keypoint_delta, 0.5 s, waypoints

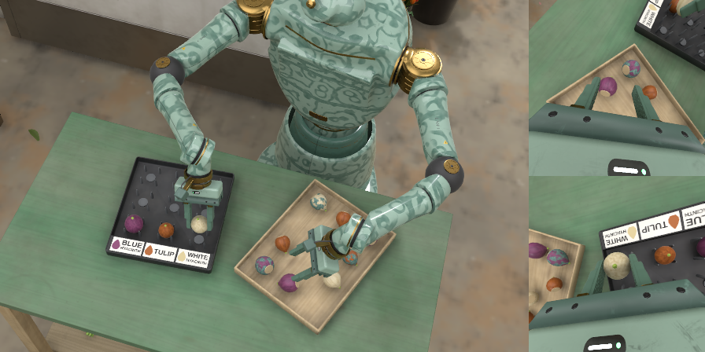R -107 1641 875, 1 88 -48, -98 11 17, 43. L 135 1630 759, -61 79 -2, -7 -3 100, 57. Base. Camera 1739, 3 85 53, 100 -3 0

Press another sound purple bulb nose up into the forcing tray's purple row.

R507528506464501491482487489 L497516489521517497517511497 B500500500
